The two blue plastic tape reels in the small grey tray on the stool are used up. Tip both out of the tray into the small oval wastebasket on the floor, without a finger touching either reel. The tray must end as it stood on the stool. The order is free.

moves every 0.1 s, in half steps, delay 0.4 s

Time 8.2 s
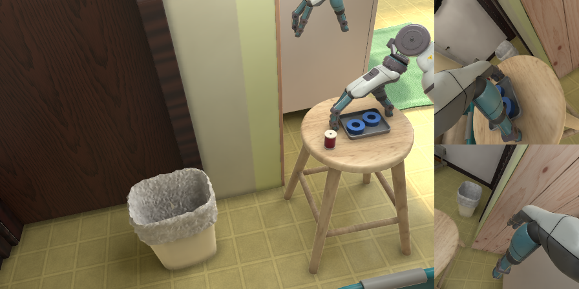C543 R560653531501600500400501509119t521486652i530630654m506630655e668638601 L578695467501598483599502516119t521525645i530359647m506359648e671684397

L500494500t500492505i500508505m500508505
L499494501t500490506i500510506m500510506
L500494500t500490505i500511505m500511504
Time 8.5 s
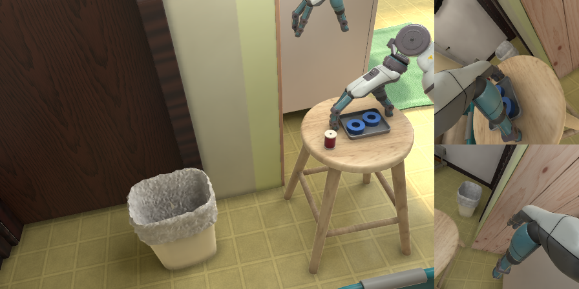C543 R560654531501600500400501509119t521486652i530630654m506630655e668638601 L578695467500598483599502516119t521525645i530359647m506359648e671684397

L499496499t500489503i500512503m500511502
L499498499t500489502i500499500m500511500
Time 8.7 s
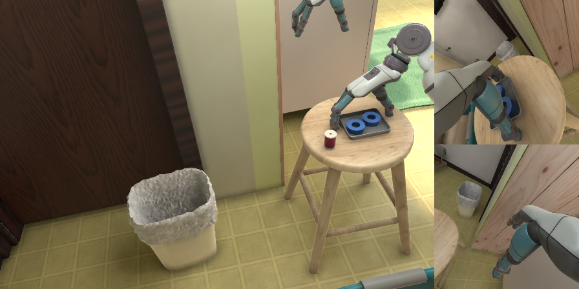C543 R560654531501600500400501509119t521486652i530630654m506630655e668638601 L578694467500598482599503516119t521522647i530362649m506362650e671684397

Lt500496501i500499500m500499500
Lt500488504i500505502m500502501
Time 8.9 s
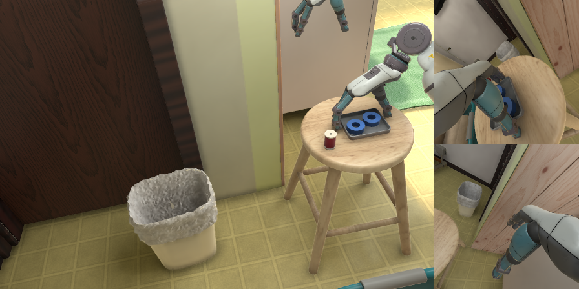C543 R560654531501600500400501509119t521486652i530630654m506630655e668638601 L578693467500598482599503516119t521517651i530368652m506368654e671684398

Lt500481505i500515504m500506501
Lt500478505i500515504m500509501
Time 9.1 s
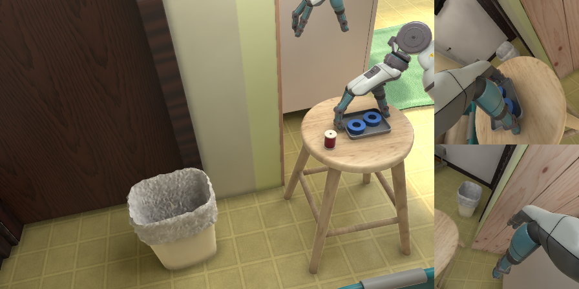C543 R560654531501600500400501509119t521486652i530630654m506630655e668638601 L578693467500598482599503516119t521513652i530373654m506374655e671684398

Lt500476504i499517504m500511500
L500500500
